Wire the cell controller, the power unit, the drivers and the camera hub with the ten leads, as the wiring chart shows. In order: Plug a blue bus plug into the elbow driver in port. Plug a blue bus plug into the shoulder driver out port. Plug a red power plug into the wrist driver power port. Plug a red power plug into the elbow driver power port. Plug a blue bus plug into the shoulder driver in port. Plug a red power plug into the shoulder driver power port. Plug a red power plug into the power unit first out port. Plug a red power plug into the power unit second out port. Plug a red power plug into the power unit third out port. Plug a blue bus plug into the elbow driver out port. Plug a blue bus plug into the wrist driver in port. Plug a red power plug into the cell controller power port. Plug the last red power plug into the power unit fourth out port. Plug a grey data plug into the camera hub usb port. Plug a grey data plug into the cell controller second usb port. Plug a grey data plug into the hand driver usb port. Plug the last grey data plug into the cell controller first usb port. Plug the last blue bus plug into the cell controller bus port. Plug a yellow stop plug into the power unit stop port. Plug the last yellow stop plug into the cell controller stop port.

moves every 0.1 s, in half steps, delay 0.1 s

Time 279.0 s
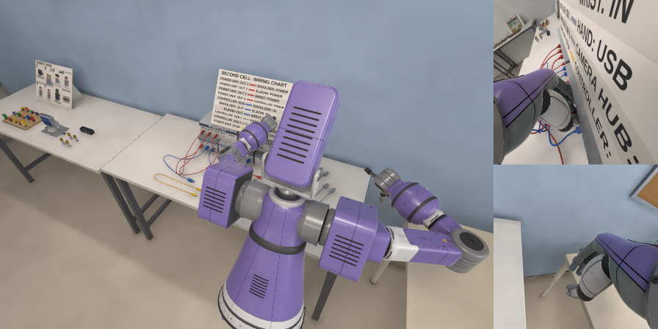C544 R639731438498600509590498544025t515527624i524567625m507566625r490541566e646684352 L499748545503599510593500464007t512462623i525441626m507440625r490457556e479702469

L513492513
L511492516
L508490518
L504494521
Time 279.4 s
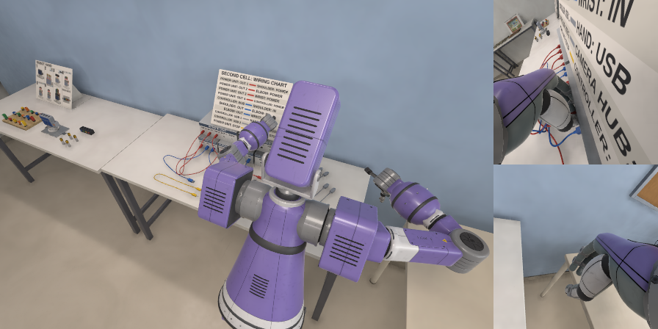C544 R639731437498600509590498544025t515527624i524567625m507566625r490541566e646684352 L499748546503600509593500464006t511463623i524442625m507440625r490457556e479702469

L504496521
L506498522
L506502522
L509506520
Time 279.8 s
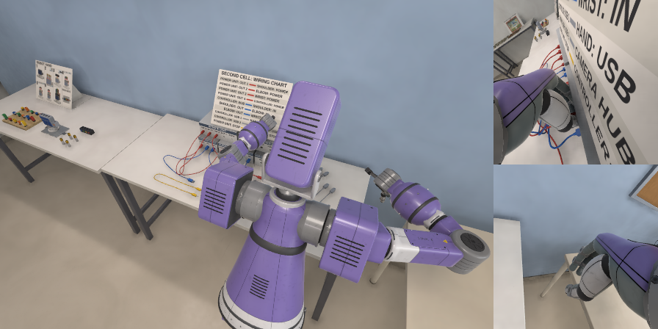C544 R639731437498600510590498544025t515527624i524567625m507566625r490541566e646684352 L498748546504600509593500464006t510465624i523446625m507442624r490457556e480701469

L515508518
L521508515
L525506513
L529504510
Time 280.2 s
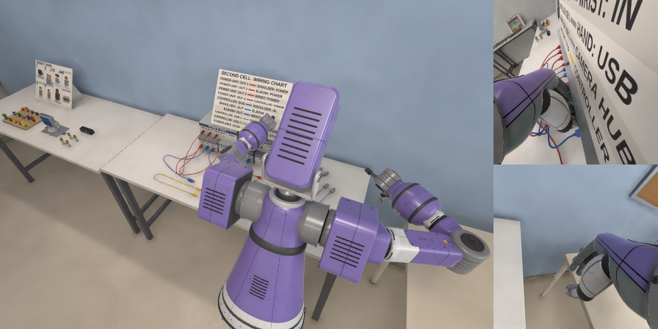C544 R639731437498600510590498544025t515527624i524567625m507566625r490541566e646684352 L498748546503599510594501465006t509465624i523445625m507442624r490457556e480702469

L529500510
L525498513
L519498516
hold
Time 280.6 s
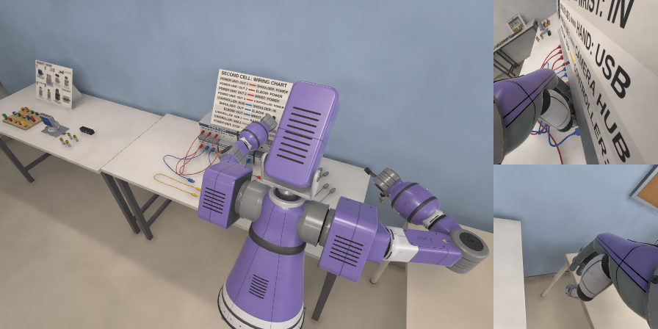C544 R639731437498600509590498544025t515527624i524567625m507566625r490541566e646684352 L499748546503599510594501465006t510463624i524443625m507441625r490457556e480702469

hold
hold
L512500507
L504500500
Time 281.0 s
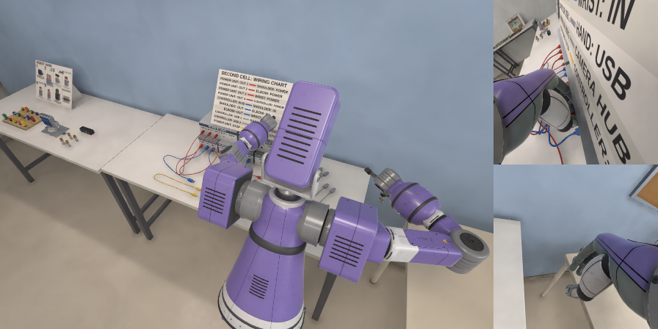C544 R639731437498600509590498544025t515527624i524567625m507566625r490541566e646684352 L499748546503599510593500464006t510463624i524443625m507441625r490457556e479702469

L500500496
L501500494
L501500494
hold
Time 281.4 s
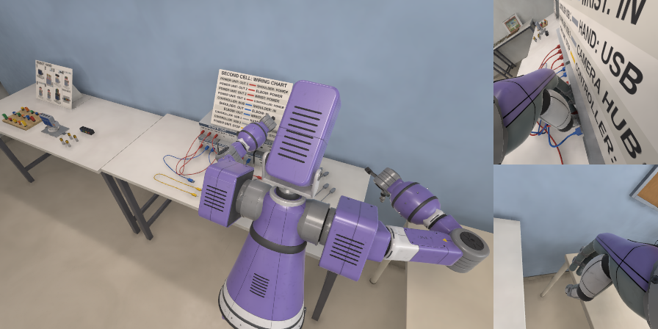C544 R639731438498600509590498544025t515527624i524567625m507566625r490541566e646684352 L498748545504599511593500463007t512464624i525443625m508441625r490457556e476703469

hold
L500498500500500500500
hold
hold
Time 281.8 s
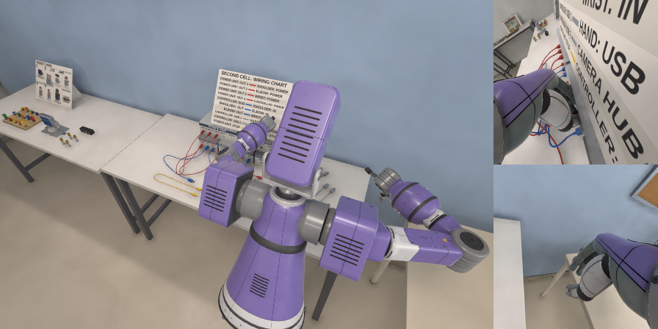C544 R639731438498600509590498544025t515527624i524567625m507566625r490541566e646684352 L498748545504599511593500463007t512464624i525443625m508441625r490457556e476703468

hold
L500500500
Lt505469484
hold
hold
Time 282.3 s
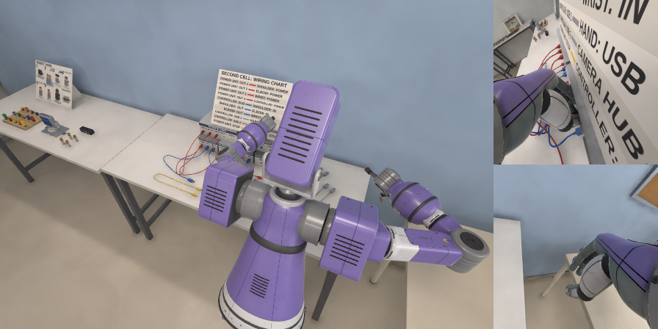C544 R639731438498600509590498544025t515527624i524567625m507566625r490541566e646684352 L498748545504599511593500463006t512464624i525443625m508441625r490457556e477703468

Lt505471487i496515494m498513494
Lt502485495i498507497m499507497
Lt500500501i500499500m500501500
Lt500501500m500499500
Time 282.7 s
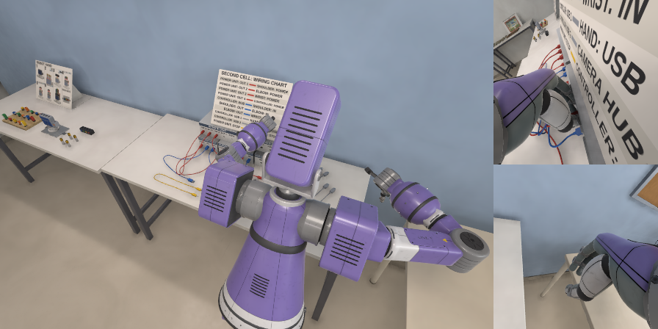C544 R639731438498600509590498544025t515527624i524567625m507566625r490541566e646684352 L498748545504599511593500463008t512465624i525443625m508441625r490457556e477703468

Lt500501500i500498500m500498500
Lt500501499i500498500m500497500
Lt500502499i500496500m500497500
Lt502507500i500492500m500494500r500502504
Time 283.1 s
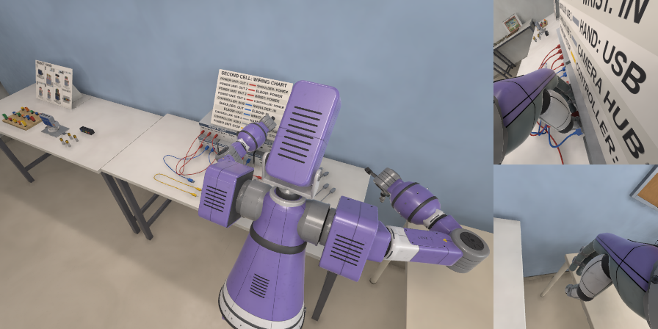C544 R639731438498600509590498544025t515527624i524567625m507566625r490541566e646684352 L498748545504599511593500463013t512467624i525441625m508437625r490457556e476703468

Lt502506500i500491500m499497500r500503506
Lt502504500i499492500r500503507
Li498495500r500501506
L496490491500504500500t501500500i499501500
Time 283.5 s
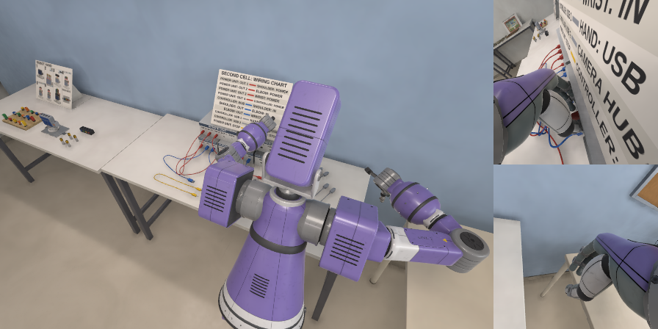C544 R639731438498600509590498544025t515527624i524567625m507566625r490541566e646684352 L498748545504599511593500463025t514473624i524431625m507434625r490460563e476703468

L491474476498508499500i500503500
L486462461498516499500r500500501
L486456452499528502500
L488460446499536502500
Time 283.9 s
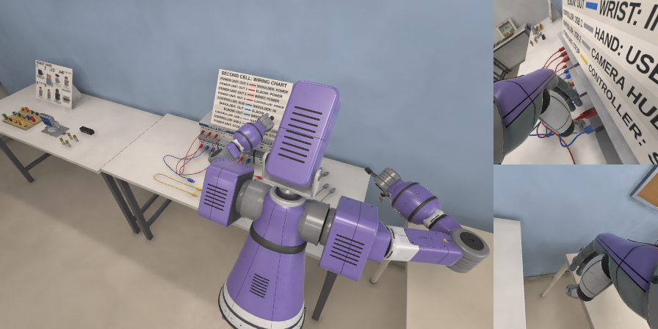C544 R639731438498600509590498544025t515527624i524567625m507566625r490541566e646684352 L496741538506599510588500452024t515473624i524434625m507434625r490460566e465704466

L491466445499538502500
L493474445499538502500
L497482447498538499500
L499488446498538499500e438486475
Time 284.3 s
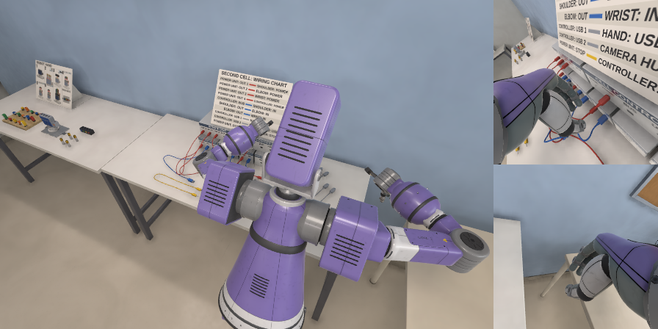C544 R639731438498600509590498544025t515527624i524567625m507566625r490541566e646684352 L495735527507599509571501430023t515473624i524434625m507434625r490460566e450704461

L503492448499536502500
L504498451499536502500
L505502452498538499500
L505504456498536499500
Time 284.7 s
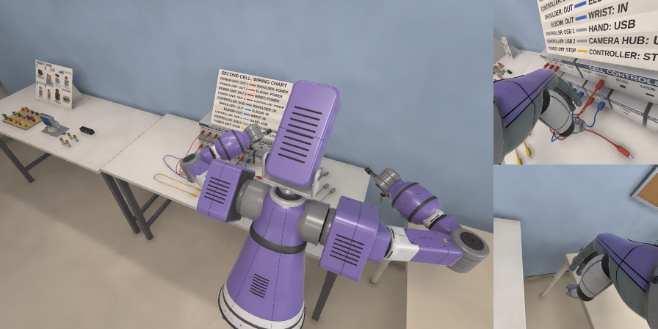C544 R639731438498600509590498544025t515527624i524567625m507566625r490541566e646684352 L496734516509599506549501413023t515473624i524434625m507434625r490460566e439701455

L506506459500536500500
L506510462500536500500
L506510466500536500500
L506510474500536500500
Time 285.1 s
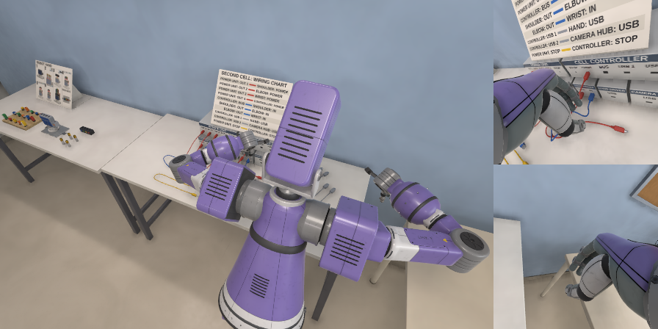C544 R639731438498600509590498544025t515527624i524567625m507566625r490541566e646683352 L497736508509599504524502403023t515473624i524434625m507434625r490460566e430697449

L506512478500536500500
L503512483500532500500
L502510489498526499500
L502506497499516497500
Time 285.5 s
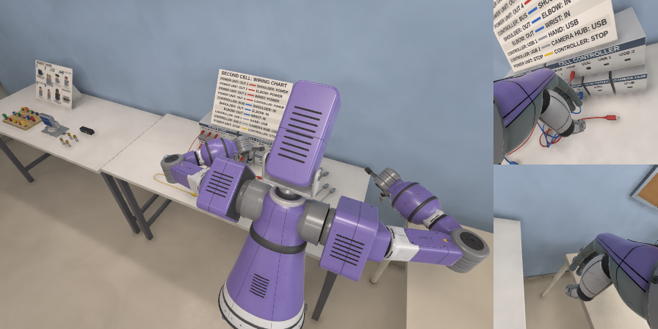C544 R639731438498600509590498544025t515527624i524567625m507566625r490541566e646683352 L498738504510599502501502400023t515473624i524434625m507434625r490460566e424693446

hold
L500500500500500500500
hold
hold
B503503500
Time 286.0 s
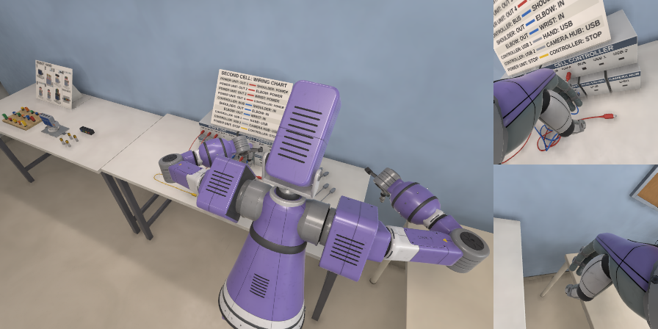C544 R639731438498600509590498544025t515527624i524567625m507566625r490541566e646684352 L498739504510599502499502400023t515473624i524434625m507434625r490460566e424692445

B510510500
B518518501
B525524502
B527526502
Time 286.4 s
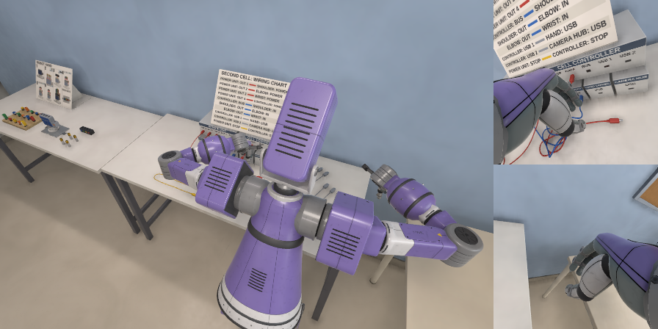C544 R636731447498600509590498544025t515527624i524567625m507566625r490541566e643683361 L495738512510599502499502400023t515473624i524434625m507434625r490460566e421692454

B525524501
B517518501
B508508501
hold
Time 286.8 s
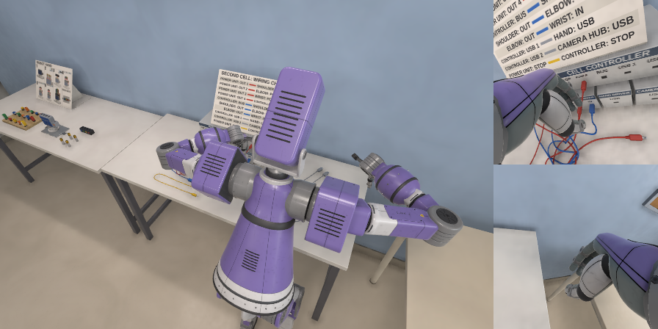C544 R632731459498600509589498545025t515527624i524567625m507566625r490541566e640684372 L490739524511599501500501400023t515473624i524434625m507434625r490460566e417692464

hold
hold
hold
hold
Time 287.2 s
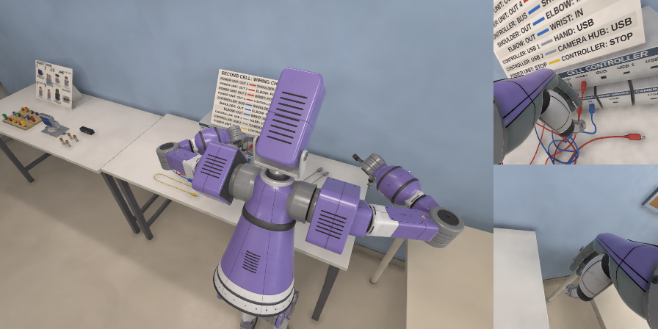C544 R632731457498600509589498545025t515527624i524567625m507566625r490541566e640683371 L491739522510599502500502400023t515473624i524434625m507434625r490460566e417692463

hold
hold
L504492498500512500500
L507488497500524500500
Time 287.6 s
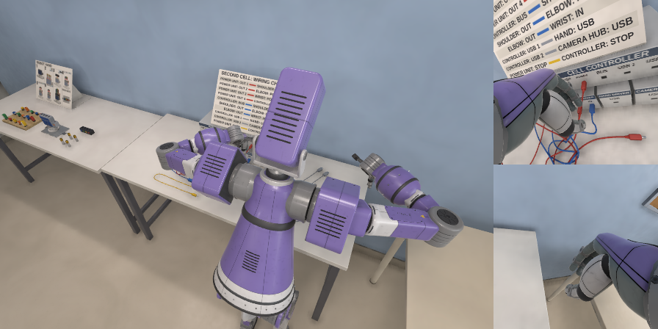C544 R632731457498600509589498545025t515527624i524567625m507566625r490541566e640684371 L491738522510599501497502400023t515473624i524434625m507434625r490460566e417691463

L511492493500530500500
L516508489501534498500
L519542488501536498500
L518576490500534500500
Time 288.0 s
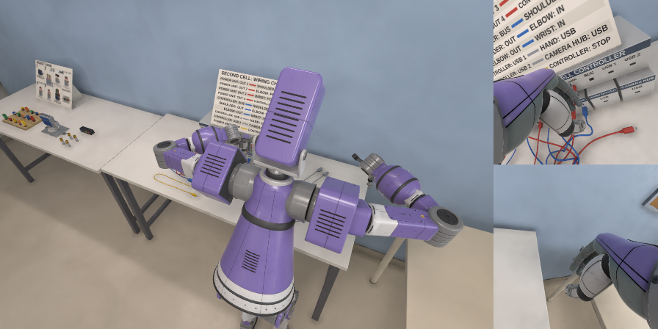C544 R632731457498600509589498545025t515527624i524567625m507566625r490541566e640683371 L494740520511599499473502404023t515473624i524434625m507434625r490460566e415689462

L515598490498530499500
L512600491500526500500
L509584493501522498500
L505558496501516498500
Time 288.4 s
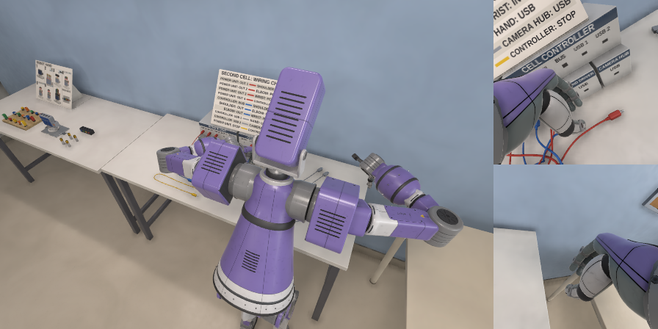C544 R632731457498600509589498545025t515527624i524567625m507566625r490541566e640684371 L497760518511599497454502411023t515473624i524434625m507434625r490460566e417697461

L501532498500510500500
hold
hold
L500500500
L505502499500498500500
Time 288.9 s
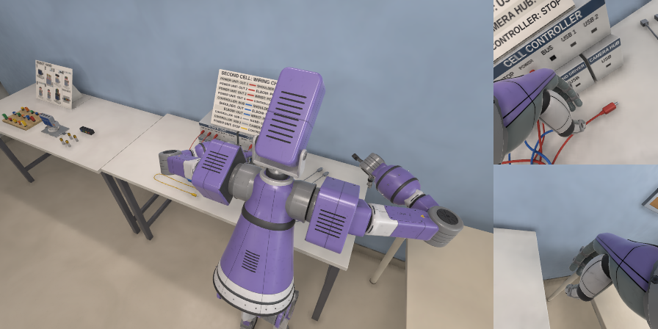C544 R632731457498600509589498545025t515527624i524567625m507566625r490541566e640683371 L497764518510599496450502413023t515473624i524434625m507434625r490460566e417698461

L530514488500490500500
L557526475500482500500
L559548475500484500500
L545560480500490500500e540558496
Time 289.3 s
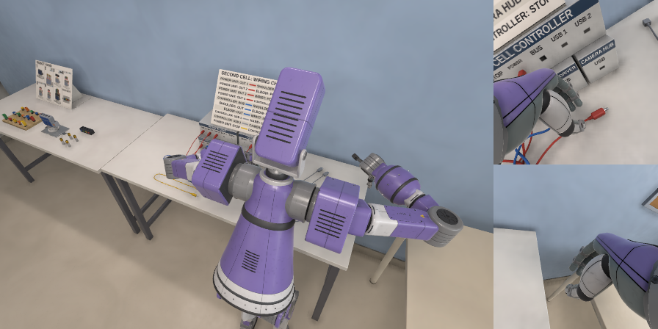C544 R632731457498600509589498545025t515527624i524567625m507566625r490541566e640684371 L506770514511599497458502409023t515473624i524434625m507434625r490460566e424709461

L523546488
hold
hold
hold
hold
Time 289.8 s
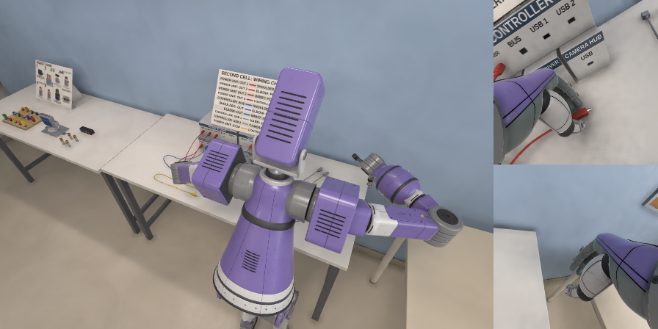C544 R632731457498600509589498545025t515527624i524567625m507566625r490541566e640683371 L509776513511599497460502408023t515473624i524434625m507435625r490460566e427713460

Lt500496500i500504500m499504500
hold
Li500504500m500504500
L500502500t500497500i500505500m500504500
Lt500497500m500504500
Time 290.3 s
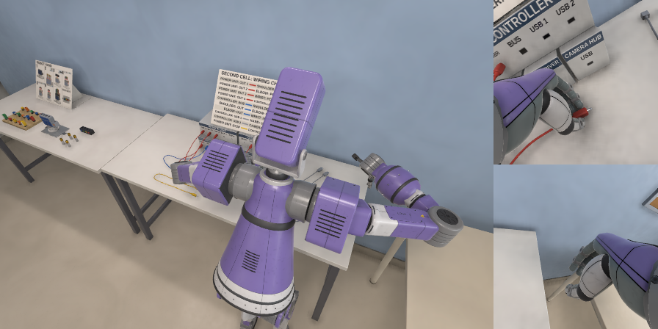C544 R632731457498600509589498545025t515527624i524567625m507566625r490541566e640683371 L509776513511599497460502408015t515469624i524439625m506439625r490460566e427713460

Li500505500
Lt500497500i500504500m500504500
Lt501496499i499502499m500501500
Lt501488496i498505498m500504498r500499498
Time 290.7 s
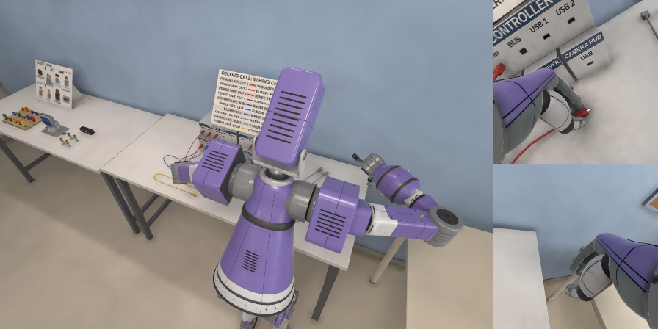C544 R632731457498600509589498545025t515527624i524567625m507566625r490541566e640683371 L509776513511599497460502408010t515468624i524442626m506442625r490460566e427713460

Lt502480492i498508496m500507496r500500497
Lt502480492i498509496m499508496
Lt502481493i498511496m499509496r500500497
Lr500500497
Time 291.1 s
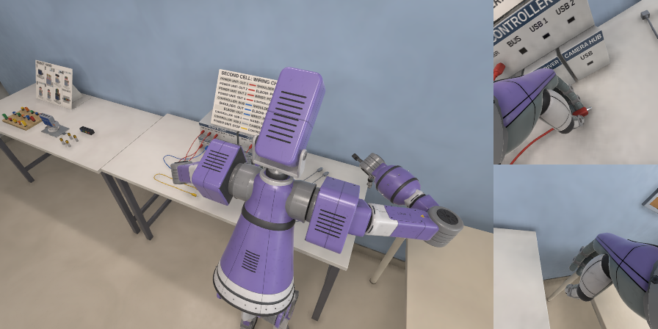C544 R632731457498600509589498545025t515527624i524567625m507566625r490541566e640683371 L509776513511599497460502408008t515465623i523442625m506442624r490460562e427713460

hold
Lr500500497
hold
hold
L497490501500498500500r500499498
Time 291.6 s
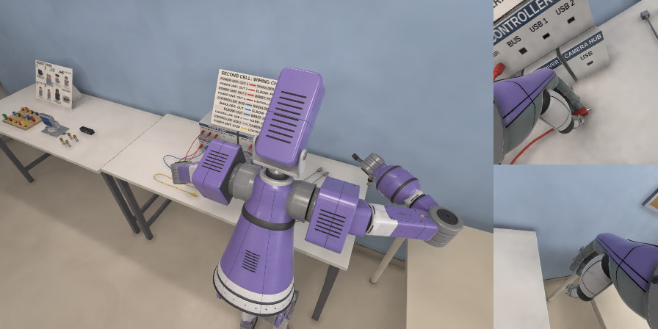C544 R632731457498600509589498545025t515527624i524567625m507566625r490541566e640683371 L509776513511599497460502408008t515465623i523442625m506442624r490460559e427713460

L493474503500494500500
L486444508501482498500
L477420512500470500500r500499499
L467408516500466500500
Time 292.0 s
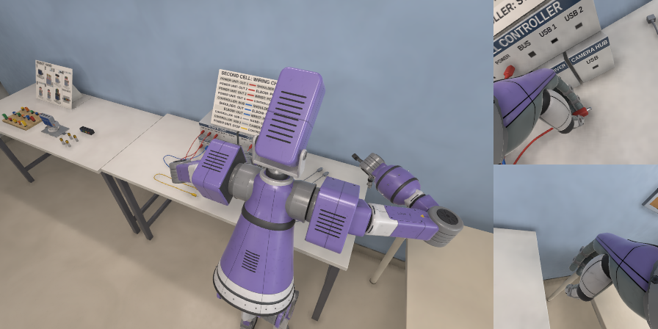C544 R632731457498600509589498545025t515527624i524567625m507566625r490541566e640683371 L507767514512599499469502405008t515465623i523442625m506442624r490459557e424710461

L463404520500466500500
L458402524500464500500
L453404523499466502500e486456515
L452410525499468502500e486454515
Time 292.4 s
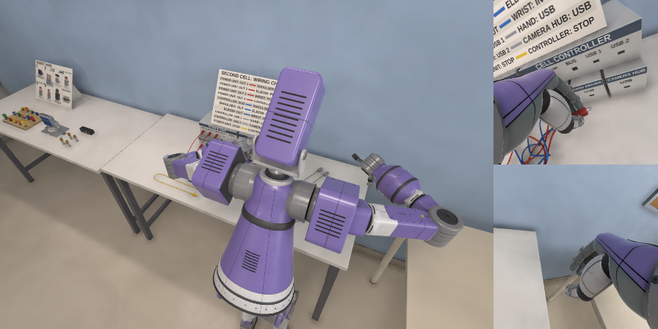C544 R632731457498600509589498545025t515527624i524567625m507566625r490541566e640683371 L499747518512599502494502400008t515465623i523442625m506442624r490458556e421701463

L448412529500466500500
L442418531500464500500
L438426533499464502500
L435440536499464502500
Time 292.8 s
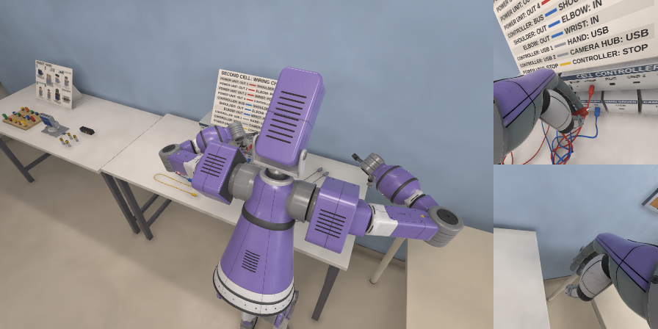C544 R632731457498600509589498545025t515527624i524567625m507566625r490541566e640683371 L487729524511599505519502402008t515465623i523442625m506442624r490458556e419693465

L434454537500464500500
L435476536500464500500
L434492537499462502500
L438510538501464503500
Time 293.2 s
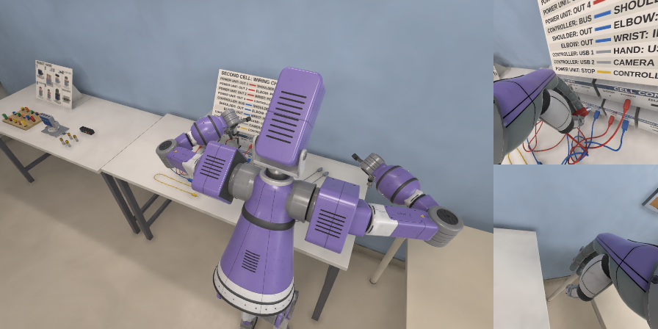C544 R632731457498600509589498545025t515527624i524567625m507566625r490541566e640683371 L473721532510599507544502410008t515465623i523442625m506442624r490458556e418690465

L441524537502464501500
L443540533500462500500
L448550532500462500500t501481493i499510496m500509496r500499499
L457558530501464503500
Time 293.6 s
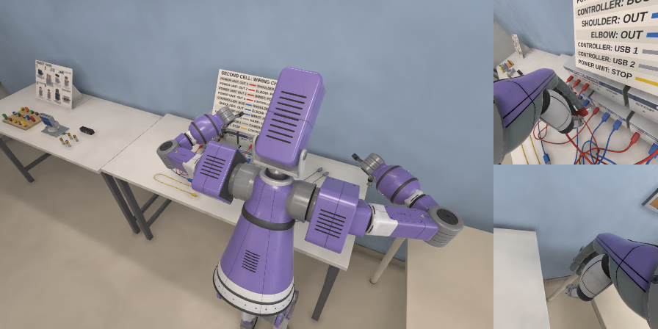C544 R632731457498600509589498545025t515527624i524567625m507566625r490541566e640683371 L460727540508599509567501426008t515465623i523442625m506442624r490458556e419694466

L459562529501464503500
L469564525502464501500e527530514
L475562522502464501500
L484554519500470500500
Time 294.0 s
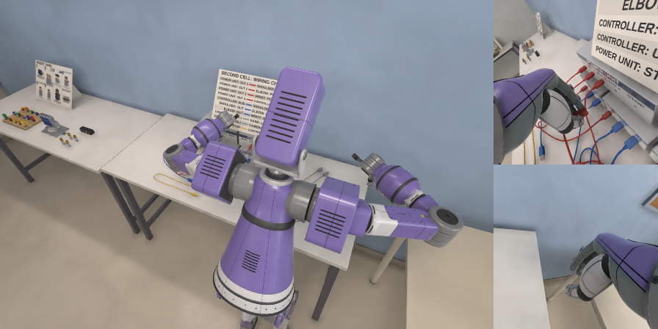C544 R632731457498600509589498545025t515527624i524567625m507566625r490541566e640684371 L452741546504599511584502446008t514465623i524443625m507442625r490457555e425700468

L492542514500480500500
L498526508
hold
hold
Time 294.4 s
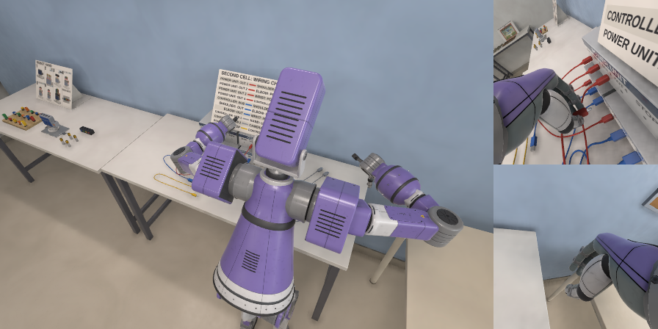C544 R632731457498600509589498545025t515527624i524567625m507566625r490541566e640684371 L450748548503599511590502457008t514465623i524443625m507442625r490457555e429704470

hold
hold
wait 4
L511500525
L521500550498502499500
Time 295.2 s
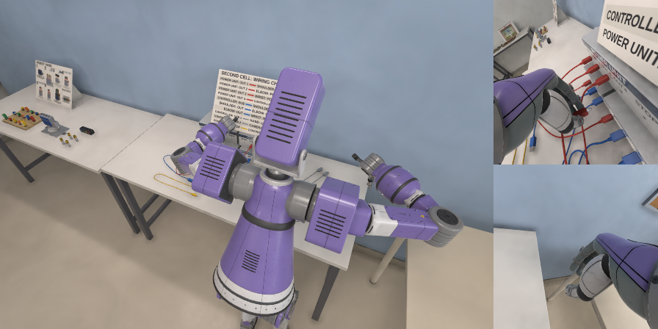C544 R632731457498600509589498545025t515527624i524567625m507566625r490541566e640684371 L450748549503599511590502457008t514465623i524443625m507442625r490457555e430704471

L524502554499504497500
L518500544499504497500
L514498532
L512498523t503481493i498509497m499510495
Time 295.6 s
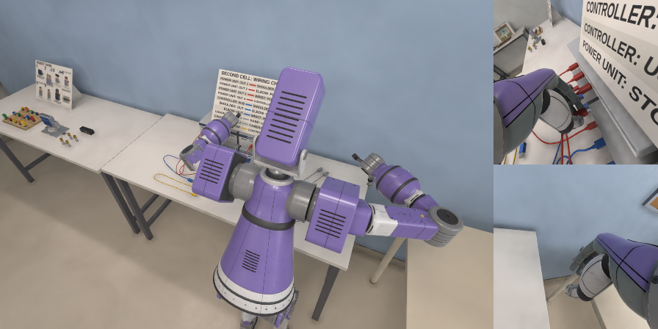C544 R632731457498600509589498545025t515527624i524567625m507566625r490541566e640684371 L455748559505599510589500455008t514465623i524443625m507442625r490457555e440705477

L509500520
L507502516
L504500509
hold
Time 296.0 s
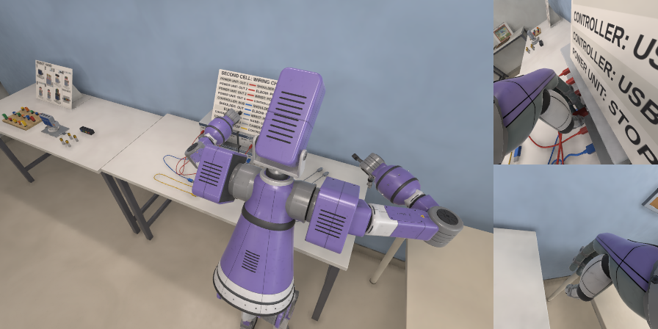C544 R632731457498600509589498545025t515527624i524567625m507566625r490541566e640684371 L456748563505599510589500455008t514465623i524443625m506442624r490457555e443705479

L502500504
hold
hold
hold
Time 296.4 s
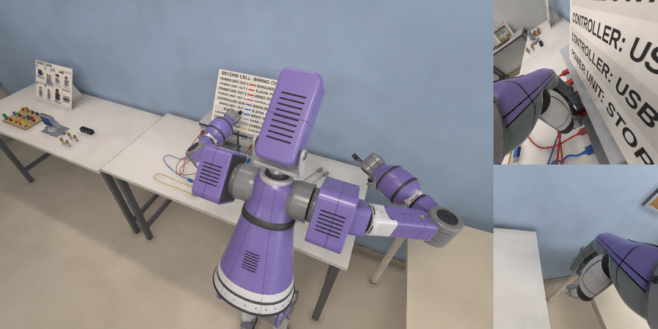C544 R632731457498600509589498545025t515527624i524567625m507566625r490541566e640684371 L456748563505599510589500455008t514465623i523443625m506442624r490457555e443705479

L504500500
L507500500
L506498501
L501496503
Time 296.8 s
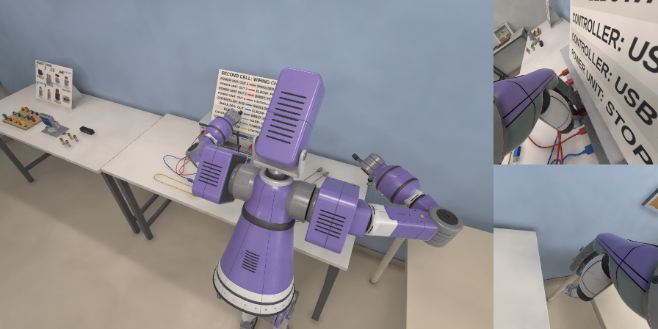C544 R632731457498600509589498545025t515527624i524567625m507566625r490541566e640684371 L457748563504599510589500455008t515465623i523442625m506443624r490457555e443705479

L497498505
L494502506
L498506503
L502508501
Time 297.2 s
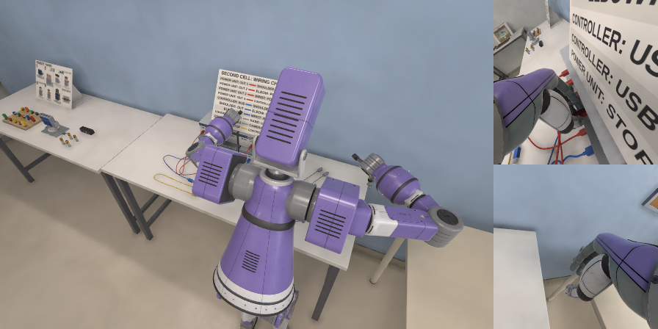C544 R632731457498600509589498545025t515527624i524567625m507566625r490541566e640684371 L456748563505599510589500455008t514465623i523443625m506442624r490457555e443705479

L504504500
L504498500
hold
L502498501
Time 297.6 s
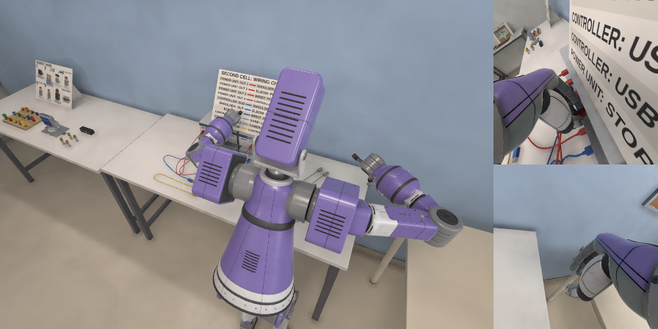C544 R632731457498600509589498545025t515527624i524567625m507566625r490541566e640684371 L457748563505599510589500455008t514465623i523443625m506442624r490457555e443705479

hold
hold
L503500502t504477491i498511495m499511494
L505500503t505472488i497514494m499514493
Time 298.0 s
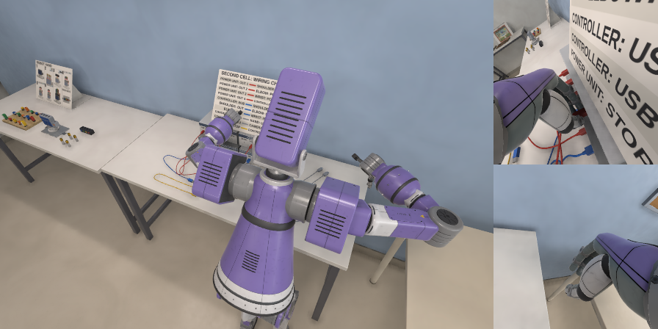C544 R632731457498600509589498545025t515527624i524567625m507566625r490541566e640684371 L457748563505599510589500455007t514465623i523443625m506443624r490457555e443705479

L508500507t505471487
L509498508t505470487i498515494m500515493
L512498512i498516494
L513498513
